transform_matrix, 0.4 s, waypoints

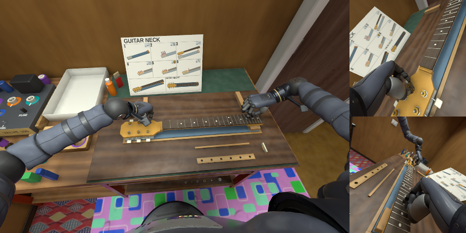R 468 -398 931, -7 33 -94, 9 94 33, 0, tips 21 42 81, 18 41 122, 6 43 75, -10 40 66, -22 39 60. L 523 49 923, 0 0 -100, -78 62 0, 6, tips 17 -32 124, 16 -61 125, 7 -44 69, -10 -40 61, -22 -40 55. Base. Head -9 54. Camera 121 -12 1492, 58 -9 -81, -16 -99 0
right matrix: -0.994 0.088 -0.065 0.468 0.061 0.941 0.334 -0.398 0.091 0.328 -0.940 0.931; gripper: 0.000; thumb: 0.021 0.042 0.081; index: 0.018 0.041 0.122; middle: 0.006 0.043 0.075; ring: -0.010 0.040 0.066; little: -0.022 0.039 0.060
left matrix: -0.622 -0.783 0.002 0.523 -0.783 0.622 -0.003 0.049 0.001 -0.003 -1.000 0.923; gripper: 0.006; thumb: 0.017 -0.032 0.124; index: 0.016 -0.061 0.125; middle: 0.007 -0.044 0.069; ring: -0.010 -0.040 0.061; little: -0.022 -0.040 0.055
base: 0.000 0.000 0.000
head: -0.157 0.943

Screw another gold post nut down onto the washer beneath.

right matrix: -0.994 0.088 -0.068 0.469 0.061 0.940 0.335 -0.397 0.093 0.329 -0.940 0.927; thumb: 0.021 0.044 0.080; index: 0.016 0.043 0.122; little: -0.023 0.038 0.061
left matrix: -0.354 -0.935 -0.001 0.523 -0.935 0.354 0.000 0.049 0.000 0.001 -1.000 0.938; gripper: 0.009; thumb: 0.016 -0.030 0.124; index: 0.015 -0.064 0.125; middle: 0.007 -0.044 0.071; ring: -0.010 -0.040 0.063; little: -0.021 -0.040 0.055
